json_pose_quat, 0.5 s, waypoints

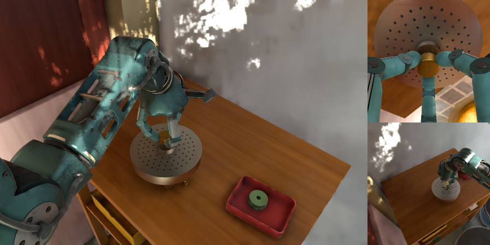R 474 103 124, 0 0 -100, -100 -10 0, 24, tips 0 -21 152, 17 10 151, -18 10 152. Camera 152 -213 583, 57 46 -68, 64 -77 0
{"arm": {"position": [0.474, 0.103, 0.124], "rotation": [0.001, -0.741, 0.672, 0.001], "gripper": 0.024, "thumb": [0.000, -0.021, 0.152], "index": [0.017, 0.010, 0.151], "middle": [-0.018, 0.010, 0.152]}}

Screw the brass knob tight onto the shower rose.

{"arm": {"position": [0.473, 0.103, 0.113], "gripper": 0.009, "thumb": [0.000, -0.007, 0.145], "index": [0.004, -0.001, 0.143], "middle": [-0.003, -0.001, 0.143]}}
